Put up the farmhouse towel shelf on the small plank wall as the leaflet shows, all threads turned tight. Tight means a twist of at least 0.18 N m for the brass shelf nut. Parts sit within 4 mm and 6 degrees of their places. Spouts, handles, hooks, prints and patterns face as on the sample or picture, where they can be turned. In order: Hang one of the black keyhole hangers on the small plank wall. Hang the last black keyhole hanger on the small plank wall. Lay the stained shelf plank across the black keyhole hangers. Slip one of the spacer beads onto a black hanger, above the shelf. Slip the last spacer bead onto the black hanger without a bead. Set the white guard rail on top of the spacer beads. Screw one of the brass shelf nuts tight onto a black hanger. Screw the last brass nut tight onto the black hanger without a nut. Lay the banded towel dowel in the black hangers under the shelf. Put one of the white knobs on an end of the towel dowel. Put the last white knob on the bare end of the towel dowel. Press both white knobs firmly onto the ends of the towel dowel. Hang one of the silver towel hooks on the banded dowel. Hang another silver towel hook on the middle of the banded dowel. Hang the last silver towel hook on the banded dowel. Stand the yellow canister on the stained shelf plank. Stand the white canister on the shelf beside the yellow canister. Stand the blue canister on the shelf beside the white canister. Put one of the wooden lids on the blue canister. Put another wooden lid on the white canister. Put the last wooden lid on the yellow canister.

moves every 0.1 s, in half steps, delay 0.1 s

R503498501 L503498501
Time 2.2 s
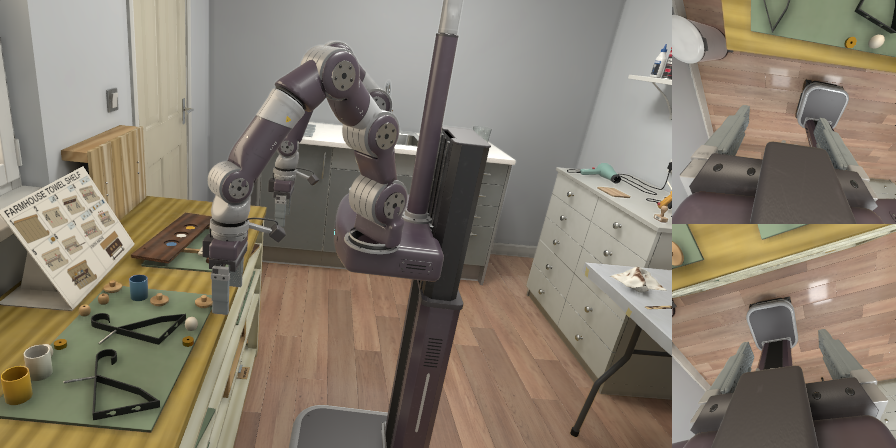C521 R473635594500600500506500600094e503515597 L460624455501600500506500600094e499516483

B500499502
B500498508
B501496515
B502493523
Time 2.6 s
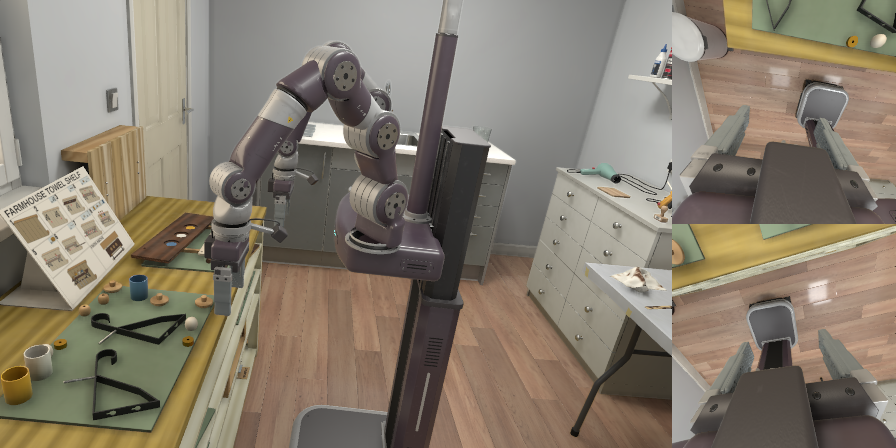C521 R472634593500600500504500600094e502515597 L461624454501600500505500600094e500516483

B502491531
B502489538
B503487544
B504484551
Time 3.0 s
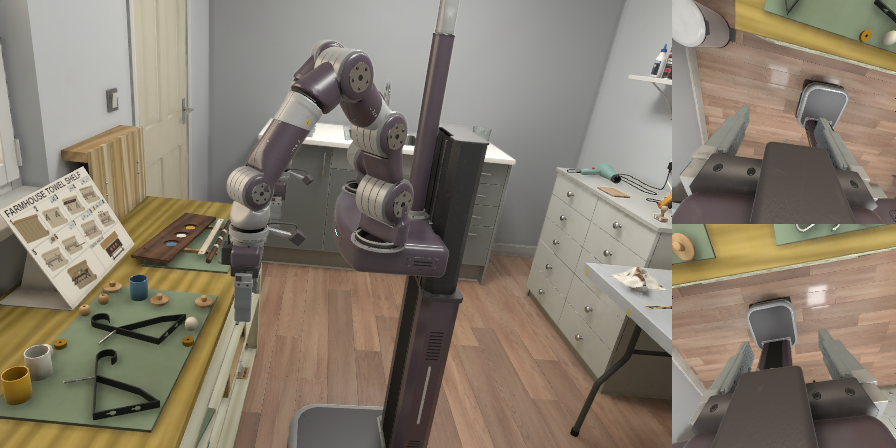C521 R468634589500600500494500600094e498515596 L471624449501600500495500600094e505516482

B504483557
B504482562
B505480567
B506479571
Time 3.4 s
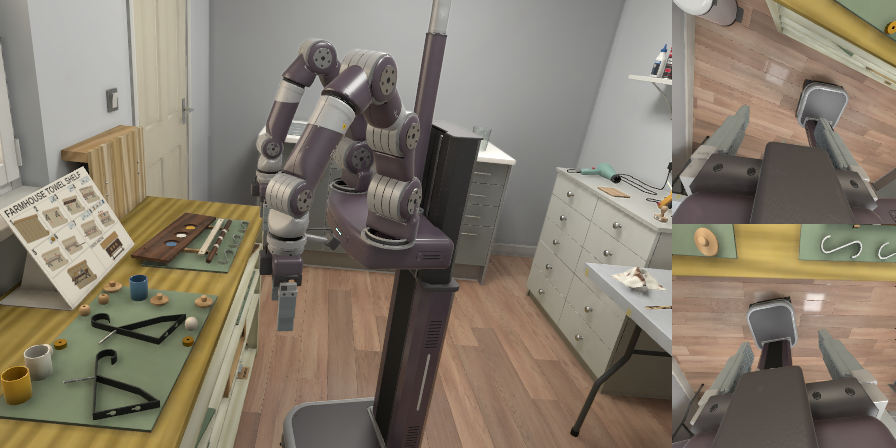C521 R461634581500600500476500597094e490515594 L489624445501600500477500597094e517516483

B506478575
B506477578
B506477579
B506476581
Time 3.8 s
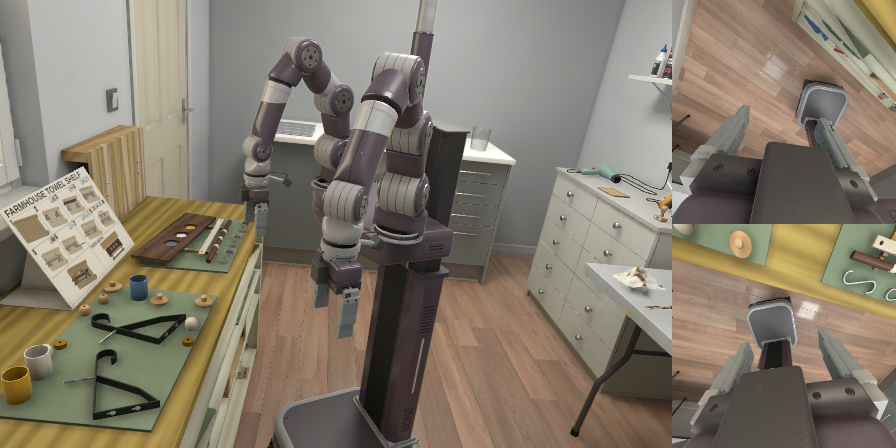C521 R454634570500600500455500589094e479515589 L513624443501600501455500589094e531516487

B507476582
B507476583
B506476582
B506476580
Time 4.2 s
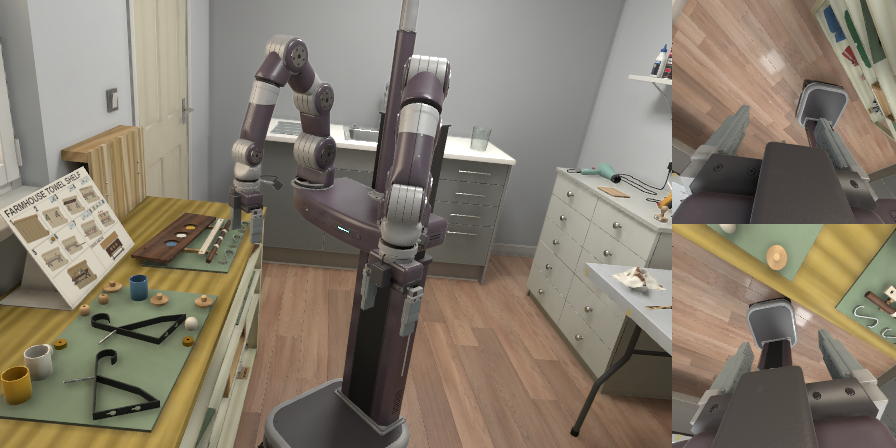C521 R450634556500600500434500575094e470515580 L539624448500600501434500575094e545516494

B506477578
B506478575
B506479572
B505480568
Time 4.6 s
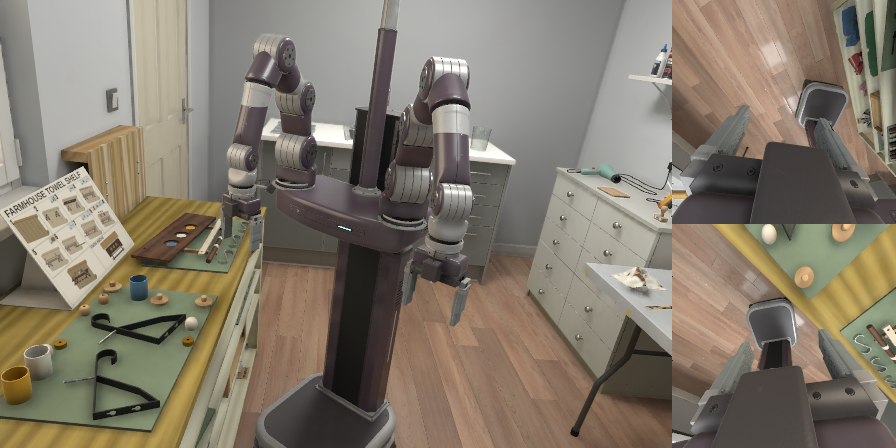C521 R450634542500600500418500557094e463515571 L562624459500600501418500558094e557516505

B504482562
B504483558
B504485552
B503487546
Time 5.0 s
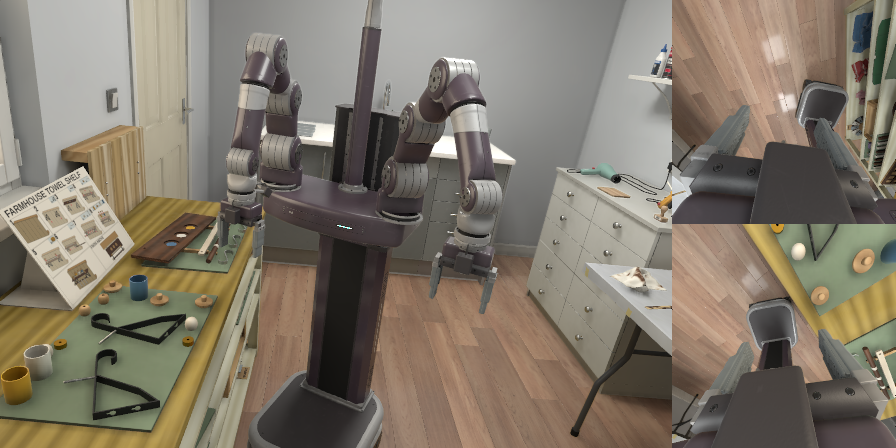C521 R452634532500600500409500541094e459515562 L577624470500600501409500541094e564516516

B503489539
B502490532
B502492524
B501495517
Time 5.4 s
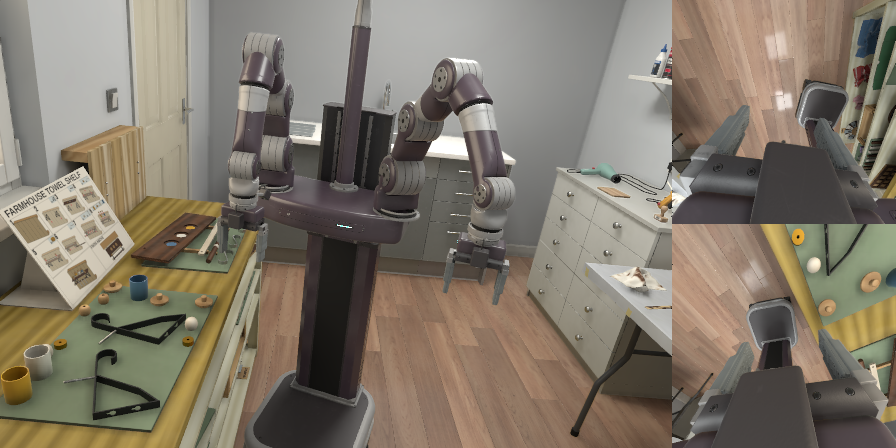C521 R454634525500600500405500530094e458515556 L586624479500600501405500531094e568516523

B501497509
hold
hold
hold
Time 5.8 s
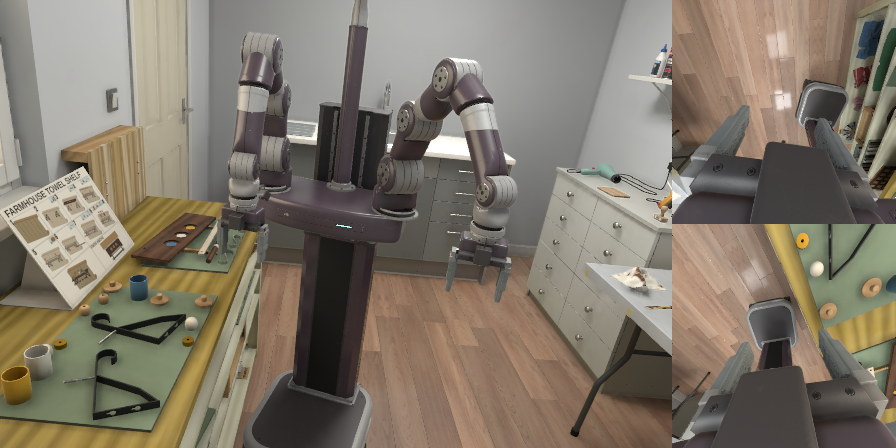C521 R454634524500600500404500528094e458515554 L587624480500600501404500528094e568516525

hold
hold
R499508503e500510500 L499506503e500510500
R499524503e500526500 L499522503e500524500
R499538503e499538498 L499538503e500538500
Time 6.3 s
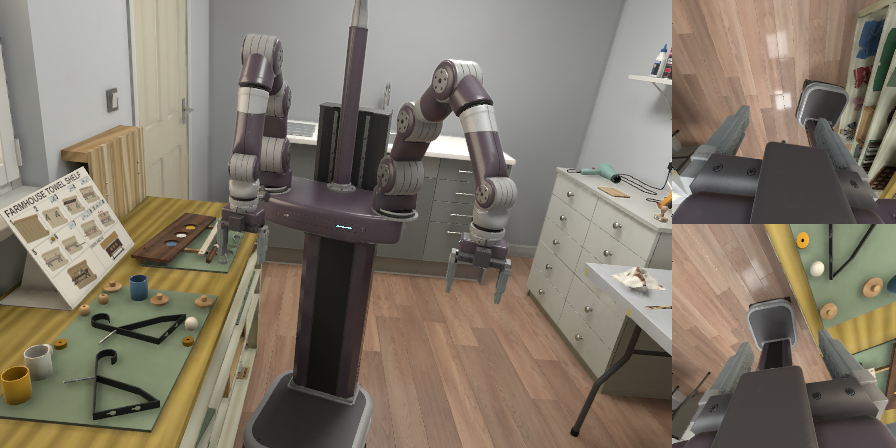C521 R454636524500600500404500528094e458515554 L587626480500600501404500528094e568517525

R499544503e499544496 L499544503e501544497
R501542502e499542498 L501540502e500542500
R501532502e502538506 L501532502e499538503
R499518503e501522508 L499516503e499522503
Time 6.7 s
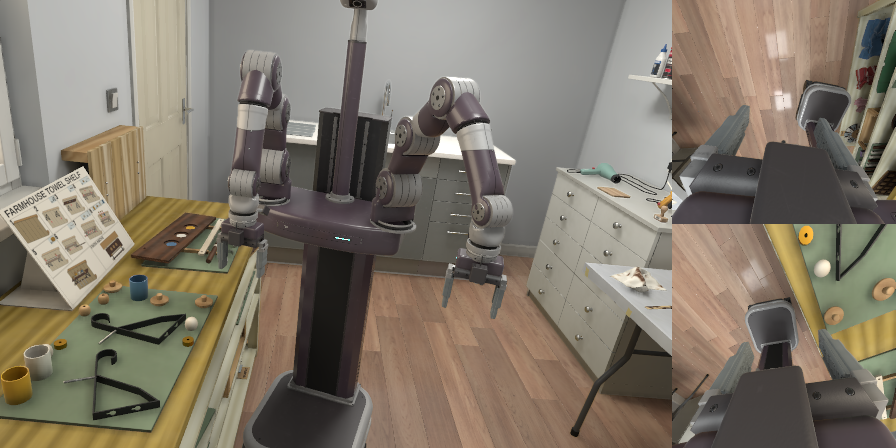C521 R455646524500600500404500528094e458524553 L587636480500600501404500528094e569526524

Le499506503
R499498503
hold
hold
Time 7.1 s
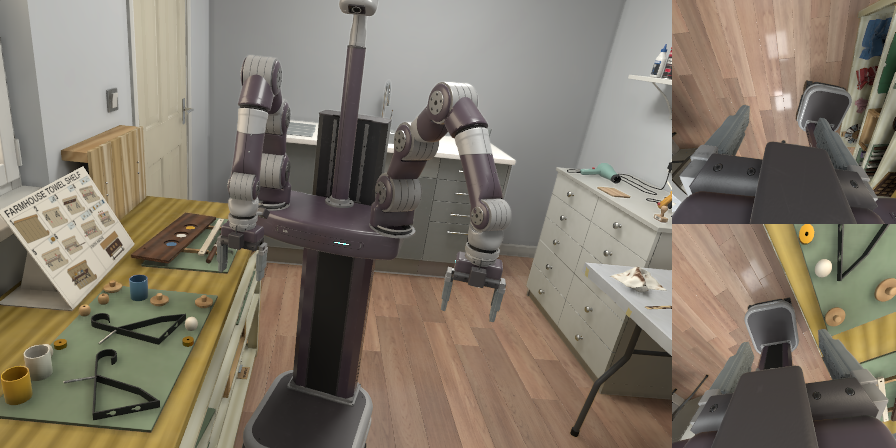C521 R454647524500600500404500528094e458527554 L587637480500600501404500528094e568528525

R492502494499500498460
R484506482497500497460
R470512466494498496460
R456516449492494494465
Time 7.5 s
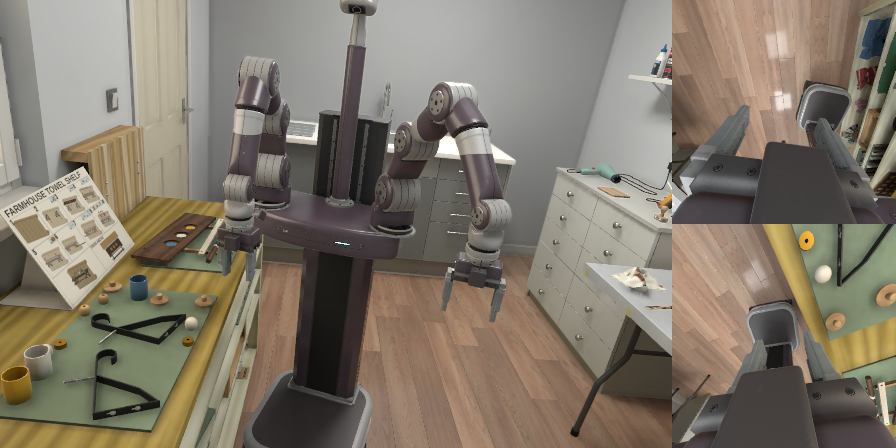C521 R452648521502600498404502528054e456528553 L587637480500600501404500528094e568528525

R443520430487492492500
R433524419485488492500
R429524414483484493500
R429524414480482496500
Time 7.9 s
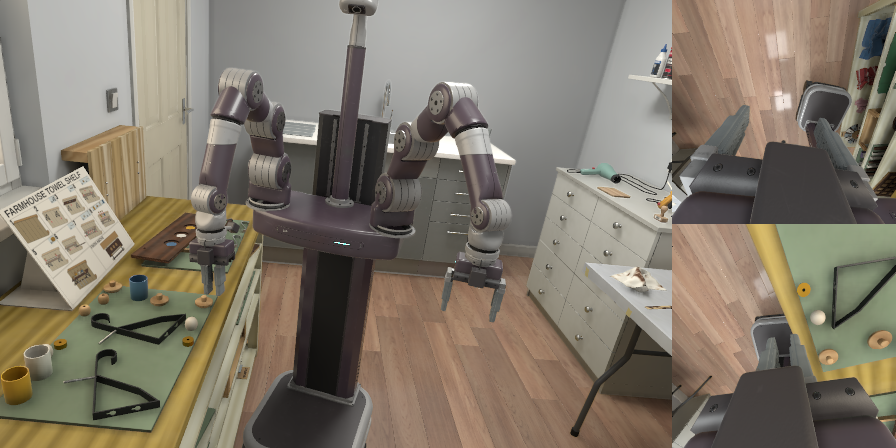C521 R440653505508599490402510520020e447535545 L587637480500600501404500528094e568528525

R429524414478480499500
R429524412478478499500
R429524412479476501500
R429522412477476501500
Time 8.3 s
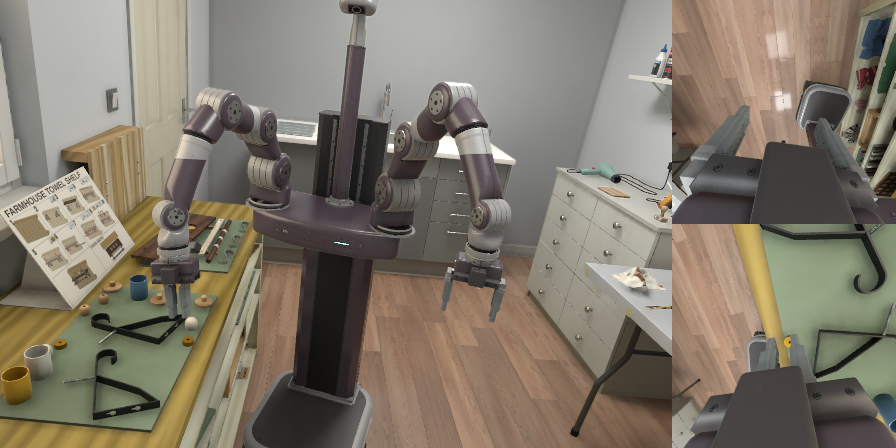C521 R424658485514597478401514502020e436547537 L587637480500600501404500528094e568528525

R429522412476476504500
R427522413475474506500
R429522412475474506500
R432522415475474508500
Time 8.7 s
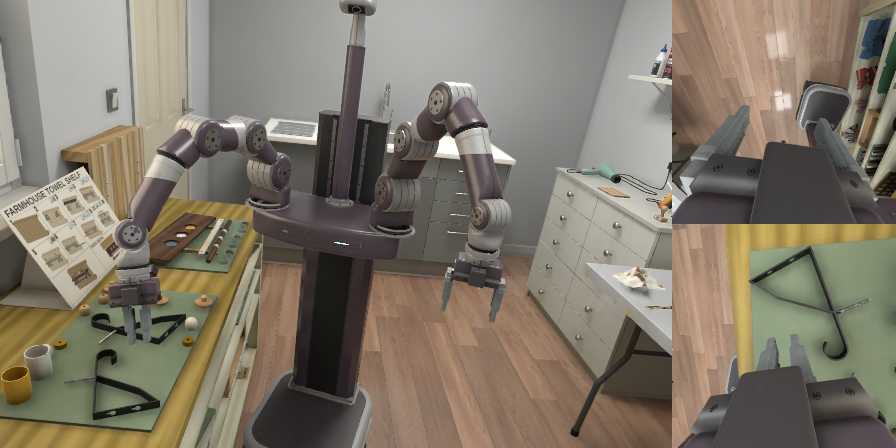C521 R409664466517592466402511481020e426562531 L587637480500600501404500528094e568528525

R437520426478478509500
R449514437482482508500
R464508455485486505500
R479504473491492503500
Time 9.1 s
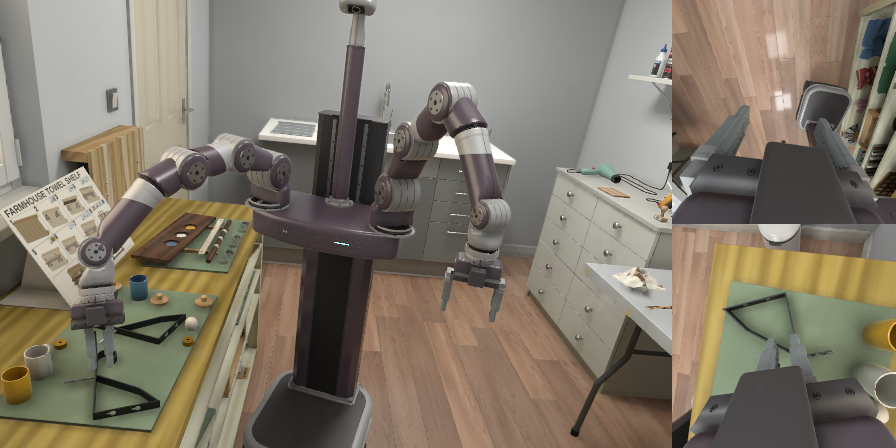C521 R396668450519588456407502464020e419581526 L587637480500600501404500528094e568528525

R492500488
R499498498497500503500
hold
R501498502
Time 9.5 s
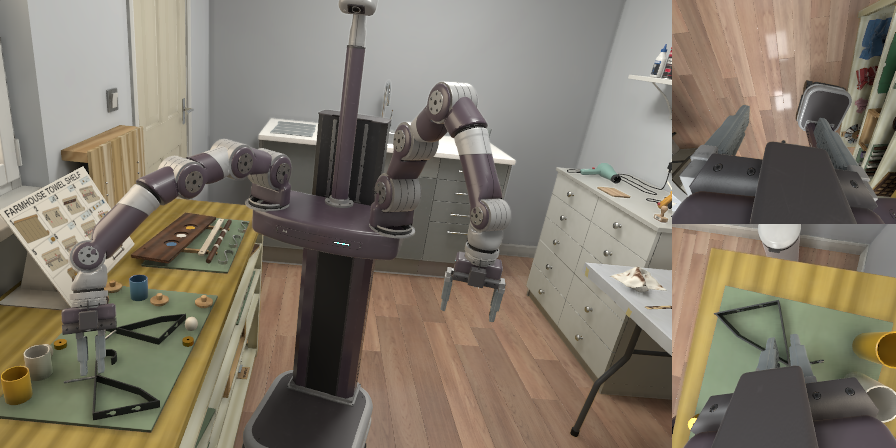C521 R394668448519587454407500462020e418586525 L587637480500600501404500528094e568528525

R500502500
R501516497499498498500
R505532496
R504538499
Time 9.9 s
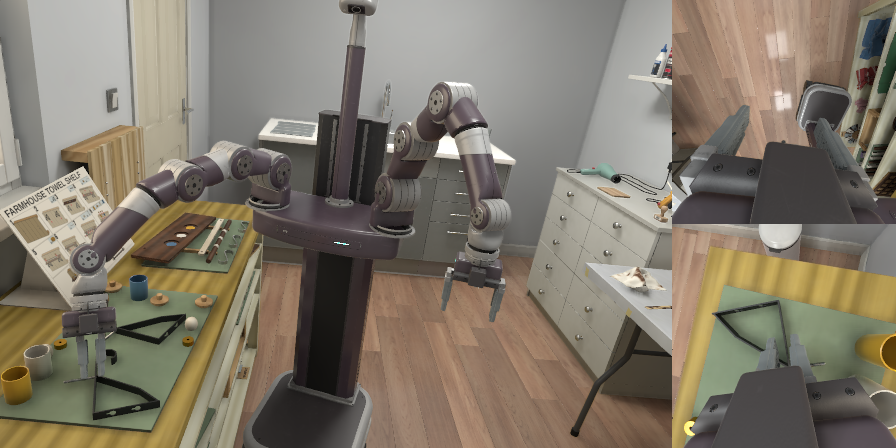C521 R395671447520586454408500461020e417589525 L587637480500600501404500528094e568528525

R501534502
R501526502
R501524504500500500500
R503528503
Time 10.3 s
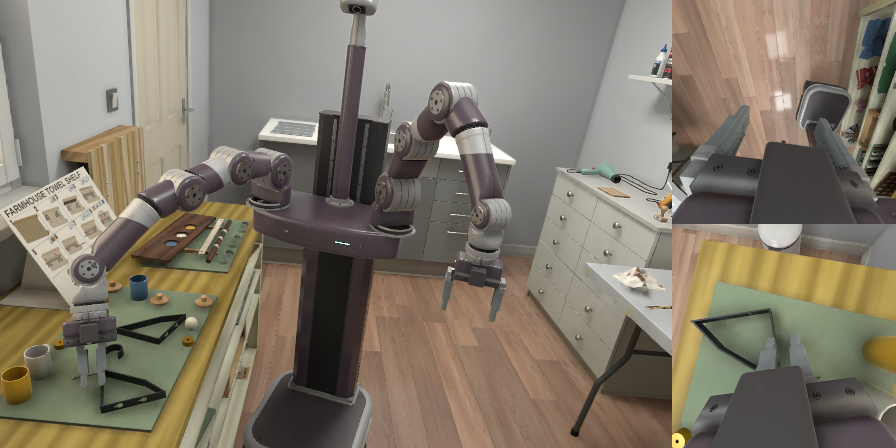C521 R395675447520586453408500461020e417595525 L587637481500600501404500528094e568528525

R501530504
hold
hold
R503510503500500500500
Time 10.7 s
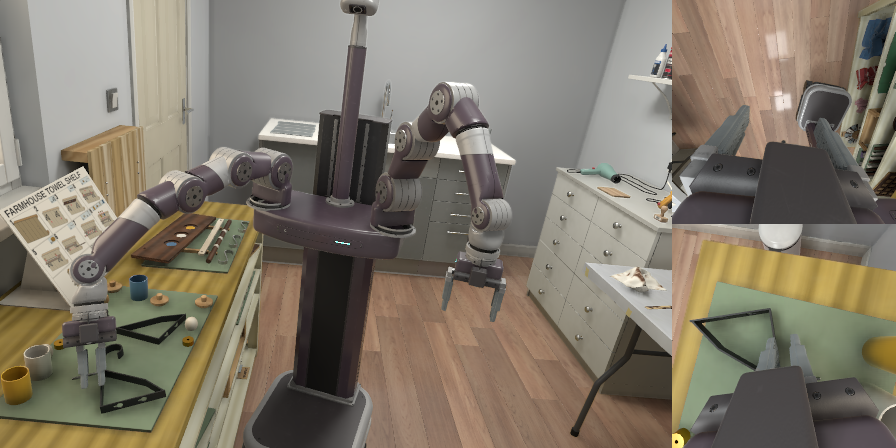C521 R395675446520586452408500461020e417596525 L587637481500600501404500528094e568528525

R503490503
R499474503
R499462504
R509464520501502502500
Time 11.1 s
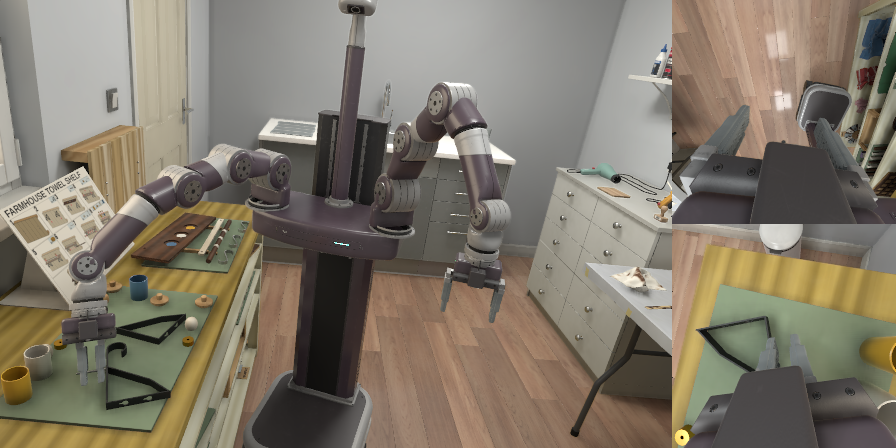C521 R395673446520586452408500461020e417592525 L587637480500600501404500529094e568529525

R515474533
R511486526502502499500
hold
hold
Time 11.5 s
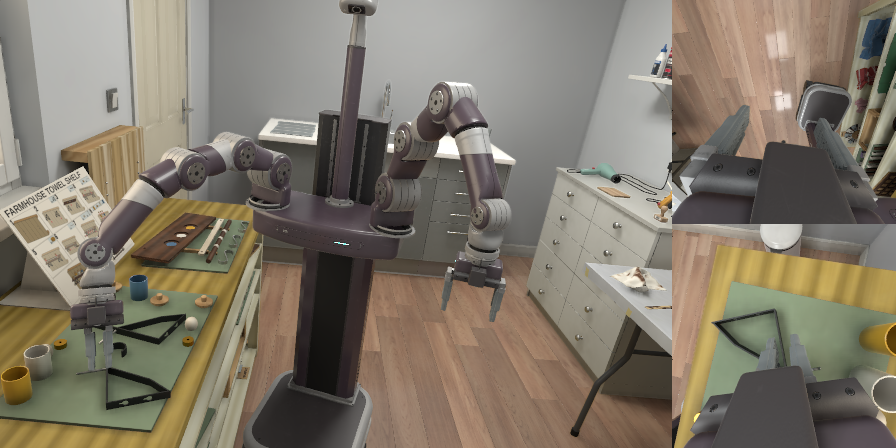C521 R397668451519586453407500463020e418582527 L587637481500600501404500528094e568528525

hold
hold
hold
R501496504
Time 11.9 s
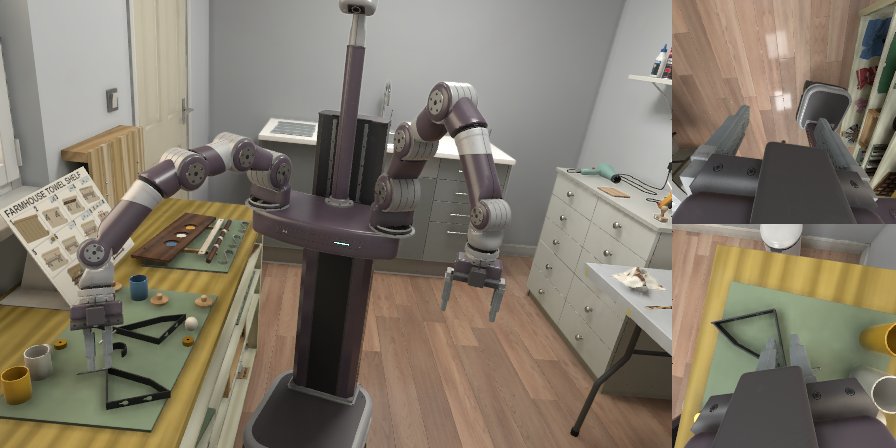C521 R396668451519586453407500463020e418582527 L587637480500600501404500528094e568528525

R501496504
hold
hold
R506510513500498500500
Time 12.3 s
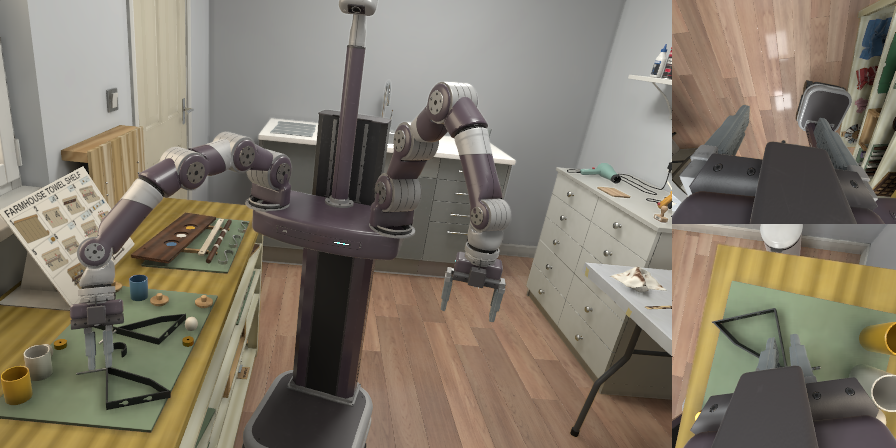C521 R397668451519586453407500463020e418581527 L587637480500600501404500528094e568528525

R511524522500494500500
R508536516
R503542508
R501536502
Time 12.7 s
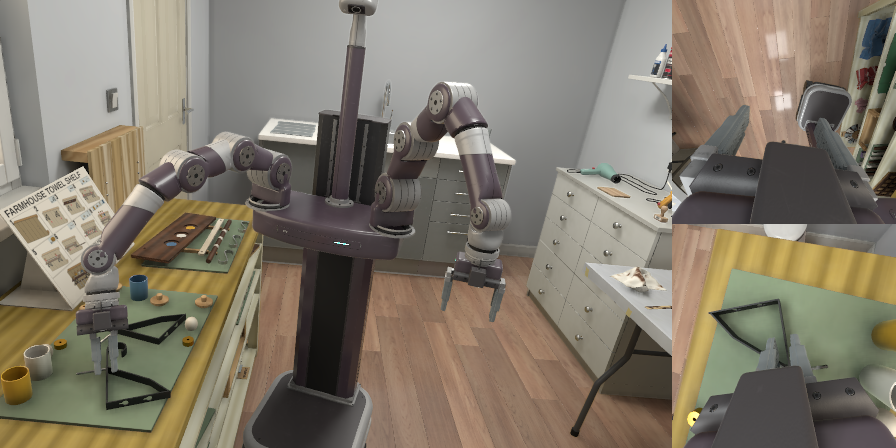C521 R398674454520586454408500460020e418583528 L587637481500600501404500528094e568528525

R500522500
R501510502
R501504502
R499500503
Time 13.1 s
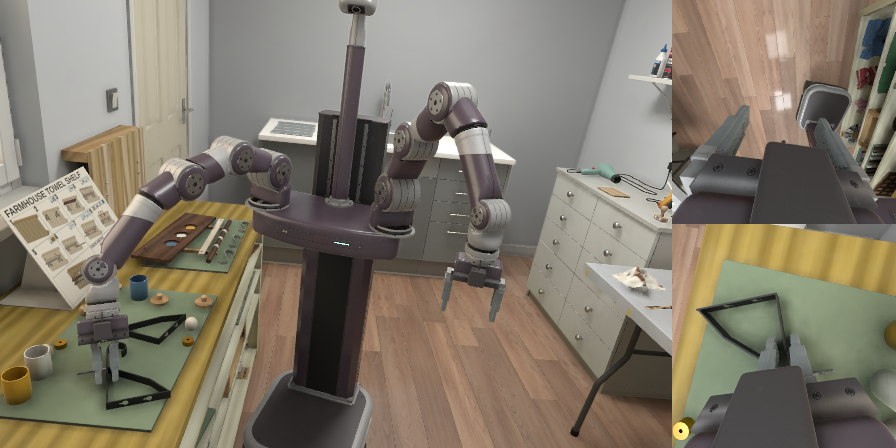C521 R398679454520586454408500460020e418588527 L587637480500600501404500528094e568528525

hold
hold
hold
R501498502500500500480
hold
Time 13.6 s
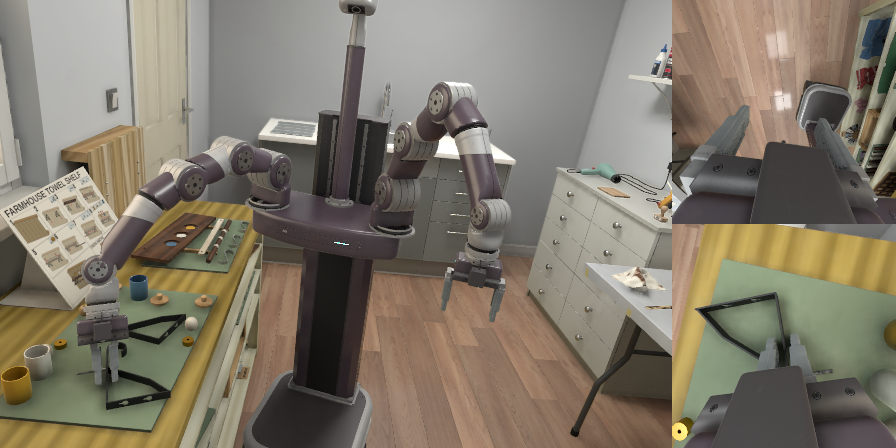C521 R398679454520586454408500460019e418589527 L587637480500600501404500528094e568528525

hold
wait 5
R501494502
R501486502
R501470504
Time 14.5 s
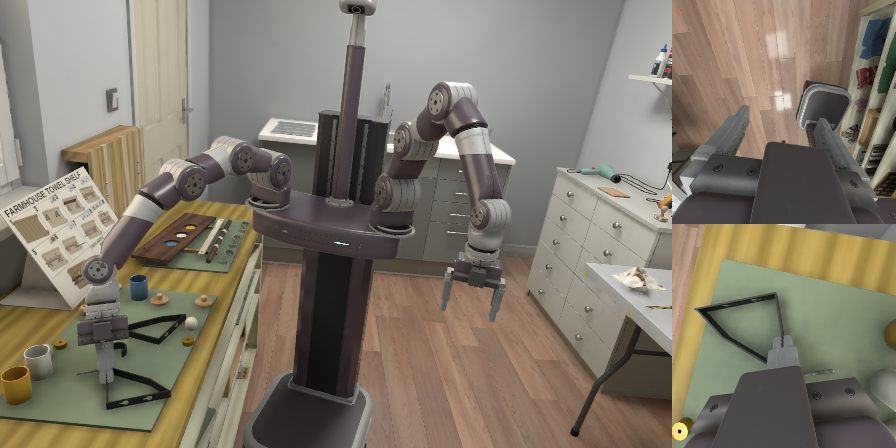C521 R398679454520586454408500460002e418588527 L587637480500600501404500528094e568528525

R502454506
R499444515500502500500
R494440532500504500500
R487446557500508500500
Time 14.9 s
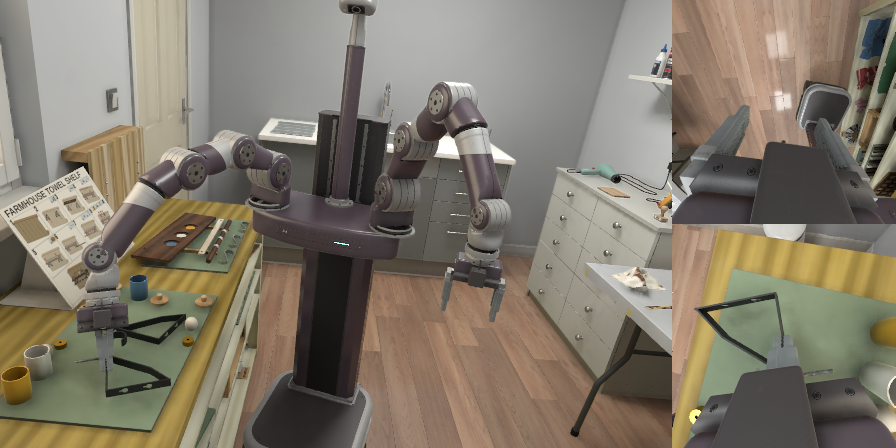C521 R398670455520586453408500461002e418580529 L587637480500600501404500528094e568528525

R483458582501514497500
R478470600501516497500e490432552 Le500500500
R474476612502518499500
R473480621502522499500
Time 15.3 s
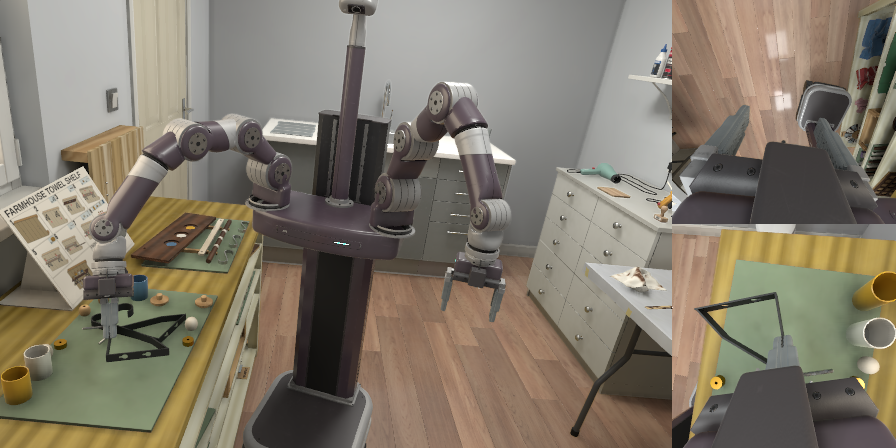C521 R394661471515586451405500470002e417565538 L587637480500600501404500528094e568528525

R473480623502524499500
R475480620502526499500
R474480618502528499500
R473482621502530499500
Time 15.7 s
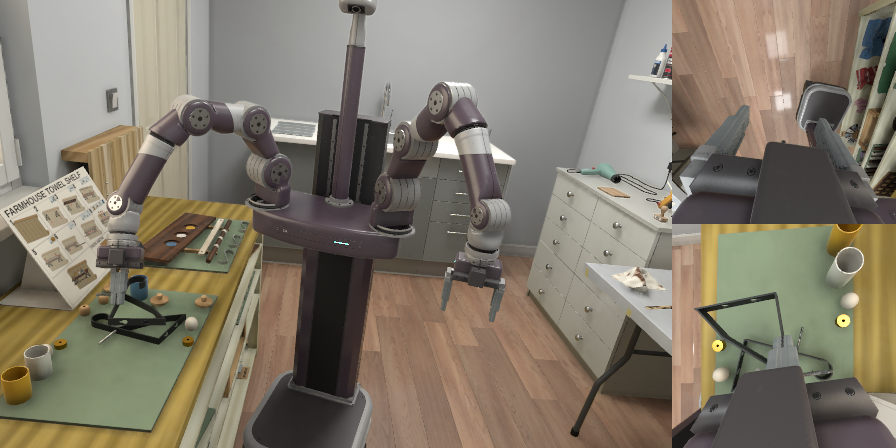C521 R387657497506586449401500488002e417553554 L587637481500600501404500528094e568528525

R473482621500530500500
R473480621500532500500
R471480621501534497500
R471482621504534499500
